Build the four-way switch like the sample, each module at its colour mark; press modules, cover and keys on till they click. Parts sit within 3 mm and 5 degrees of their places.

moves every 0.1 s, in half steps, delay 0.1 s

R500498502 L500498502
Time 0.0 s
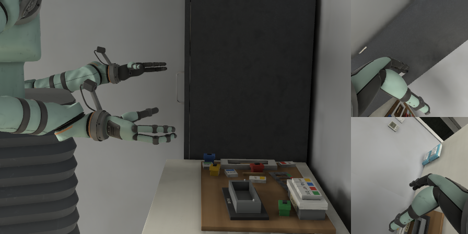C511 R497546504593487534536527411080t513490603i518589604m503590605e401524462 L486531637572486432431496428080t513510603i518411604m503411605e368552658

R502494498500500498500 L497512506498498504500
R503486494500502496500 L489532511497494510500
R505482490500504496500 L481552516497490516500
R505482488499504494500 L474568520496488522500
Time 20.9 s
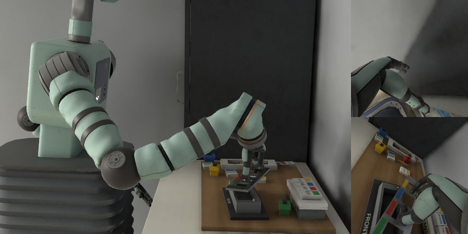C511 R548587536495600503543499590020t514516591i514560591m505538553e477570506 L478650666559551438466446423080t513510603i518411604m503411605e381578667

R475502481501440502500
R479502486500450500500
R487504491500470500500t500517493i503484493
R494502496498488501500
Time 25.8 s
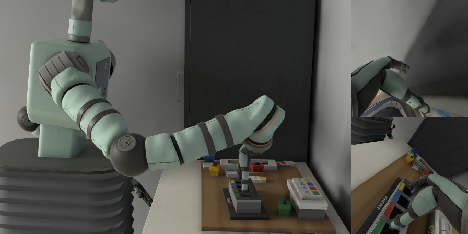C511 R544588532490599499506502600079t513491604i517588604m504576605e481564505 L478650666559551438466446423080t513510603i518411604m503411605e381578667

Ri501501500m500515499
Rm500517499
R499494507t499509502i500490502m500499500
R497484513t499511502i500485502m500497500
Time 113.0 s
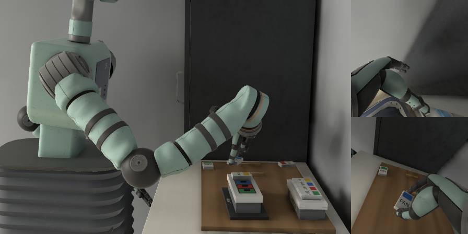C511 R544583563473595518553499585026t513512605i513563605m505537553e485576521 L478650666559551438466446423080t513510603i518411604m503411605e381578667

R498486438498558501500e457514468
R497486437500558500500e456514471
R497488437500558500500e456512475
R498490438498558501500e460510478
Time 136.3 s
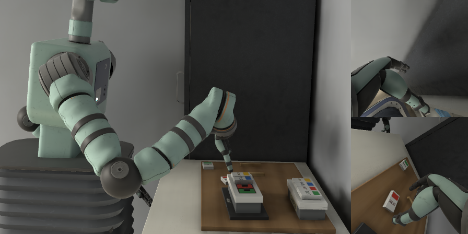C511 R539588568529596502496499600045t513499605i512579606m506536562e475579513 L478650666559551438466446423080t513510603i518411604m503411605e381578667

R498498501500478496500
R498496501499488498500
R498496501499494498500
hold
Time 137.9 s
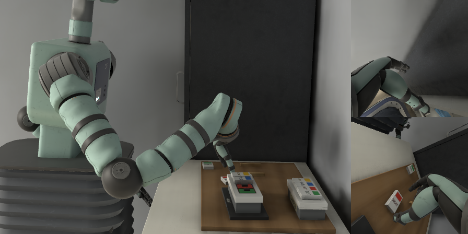C511 R539592568531595507479499598039t513504605i513575606m506536562e474580514 L478650666559551438466446423080t513510603i518411604m503411605e381578667

R496524502t500504500i500496500e489516514
R499516503i500496500e493514513
R498510501t500503500i500496500e495508507
R498506501t500503500i500496500
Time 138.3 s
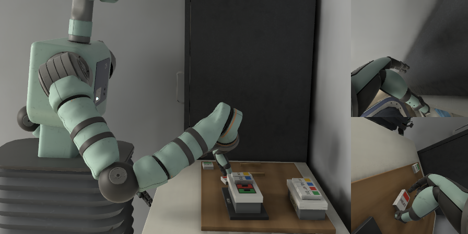C511 R539597568531595507479499598033t513507604i513570606m506536562e473583517 L478650666559551438466446423080t513510603i518411604m503411605e381578667

Rt500504500i500496500
R498498501t500504500i500495500
Rt500504500i500495500
Rt500504500i500495500
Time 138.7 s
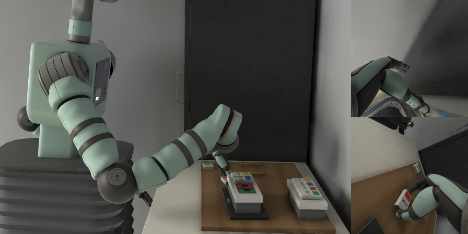C511 R539598568531595507479499598027t512510605i512565606m506536562e472584517 L478650666559551438466446423080t513510603i518411604m503411605e381578667

Rt501500500i500498500
Rt501508500i501492499m500500499
Rt501515498i502485497m500500497
Rt502520496i503481495
Rt502520496m500500497
Ri502483496m500500497
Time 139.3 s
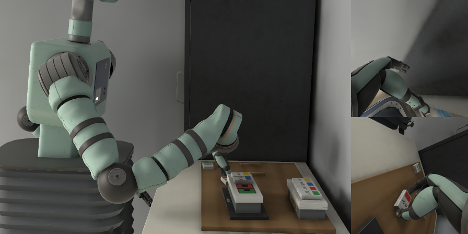C511 R539598568531595507479499598025t512512605i513563605m506536560e472583517 L478650666559551438466446423080t513510603i518411604m503411605e381578667

Rt502521496i502481495
Rm500500497
Rt502518497i501483496
Rt502515498i501485497m500500497
Rt501514498i500487498
R498496501t501510499i500491499m500501498
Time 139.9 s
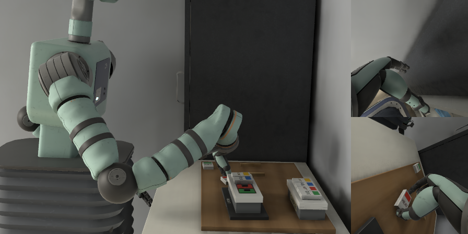C511 R539598568531595507479499598025t512512604i513563605m506536555e472584517 L478650666559551438466446423080t513510603i518411604m503411605e381578667

R498482501
R499466498500504500500m500501499
R500450487500520500500
R501440470500538500500
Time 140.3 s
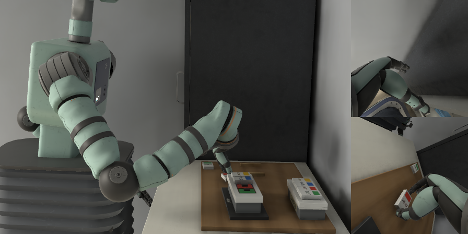C511 R539594568531595507480499598026t513512604i512564605m506537553e473582515 L478650666559551438466446423080t513510603i518411604m503411605e381578667

R503444461500550500500e486486471
R503458453499558498500e479496477
R505468453499562498500t501511499i502489498e475498477
R505476453499562498500t501510499i502490498e476496479
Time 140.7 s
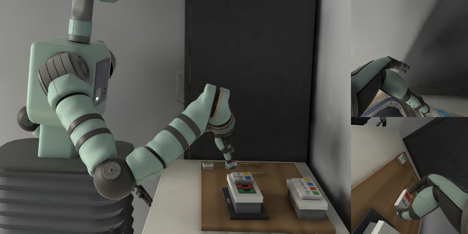C511 R540584559532595495516500599026t513512604i512564605m506538553e471579509 L478650666559551438466446423080t513510603i518411604m503411605e381578667

R505480453499562498500e479496481
R505484453499562498500t500510499e484494486
R507488452500562500500e489494488
R507488452500562500500e495494489
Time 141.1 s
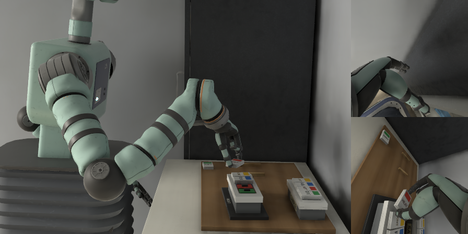C511 R542579546526594479564500577026t513512605i513563605m506538553e466577504 L478650666559551438466446423080t513510603i518411604m503411605e381578667

R507492452497562499500t501511499i501490499e499494494
R507494452497562499500t501513498i501488498e503492496
R507496452497562499500t501515498i501486498e506494499
R508500453497562499500t501517497i501484496e511496504
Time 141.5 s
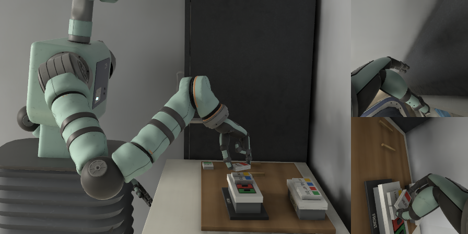C511 R543579536515594470590500544026t512512605i513563605m506538553e466576503 L478650666559551438466446423080t513510603i518411604m503411605e381578667

R507504456497556499500t501519497i502482496e512500505
R504508464500546500500t502521496i503480495
R503512479500528500500
R501510493498512501500t501518497i501483496
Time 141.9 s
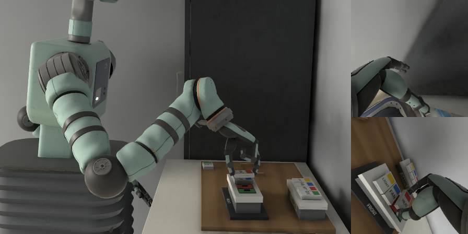C511 R544580526501594466600500501025t512512604i513563605m506538553e468576505 L478650666559551438466446423080t513510603i518411604m503411605e381578667

Rt501511499i500489498
Rt501509499i500491499
R496496502499500498500t501510499
hold
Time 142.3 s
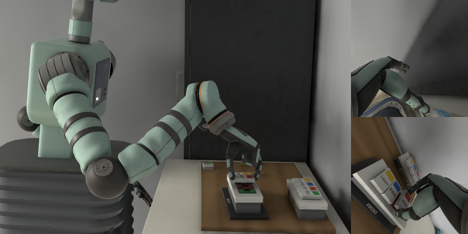C511 R544582525499594466600500498026t513512605i512563606m506538553e468576505 L478650666559551438466446423080t513510603i518411604m503411605e381578667

hold
R501498502502494499500
R503500501502490499500
hold
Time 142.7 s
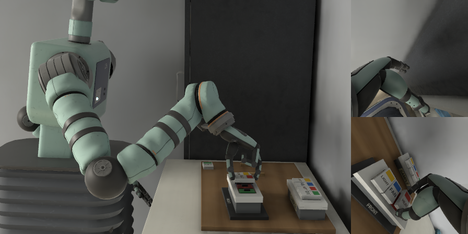C511 R545582525501594466600499501026t513512605i512564606m506538553e467576504 L478650666559551438466446423080t513510603i518411604m503411605e381578667

R498500501
R499504503
R499506503
R498506501
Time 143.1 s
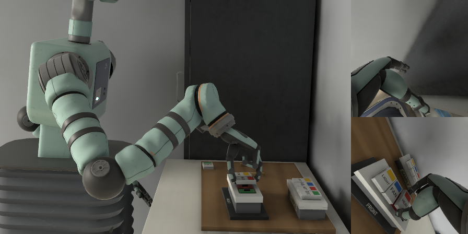C511 R545583525502594466600499503026t513512605i512564606m506538553e466577504 L478650666559551438466446423080t513510603i518411604m503411605e381578667

R498506501
R499506503
R499508503
R498508501t500511499i501489498
